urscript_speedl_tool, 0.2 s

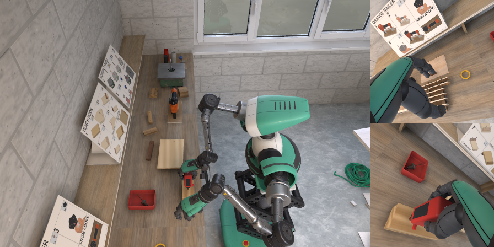R -19 1289 935, -2 100 5, -98 -3 18, 36, tips 10 22 124, 22 71 125, 5 75 126, -13 66 122, -28 68 109. L -8 1089 613, 0 100 0, 97 0 23, 70, tips 15 -4 124, 24 -89 125, 7 -89 125, -10 -40 66, -21 -39 60. Base. Camera 2256, -2 69 73, 100 3 0

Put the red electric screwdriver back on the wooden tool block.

speedl(in_tool([0.002, 0.002, 0.003, 0.00, 0.00, 0.00]), a=5) # right
rq_move(194) # right
set_thumb([-0.016, -0.190, 0.079]) # right
set_index([0.012, 0.116, 0.038]) # right
set_middle([0.000, 0.073, 0.021]) # right
set_ring([-0.004, 0.017, 0.007]) # right
set_little([0.000, 0.000, 0.000]) # right
speedl(in_tool([0.000, 0.000, 0.000, 0.00, 0.00, 0.00]), a=5) # left
rq_move(69) # left
set_thumb([0.000, 0.000, 0.000]) # left
set_index([0.000, 0.000, 0.000]) # left
set_middle([0.000, 0.000, 0.000]) # left
set_ring([0.000, 0.000, 0.000]) # left
set_little([0.000, 0.000, 0.000]) # left
set_base([0.000, 0.000, 0.00])
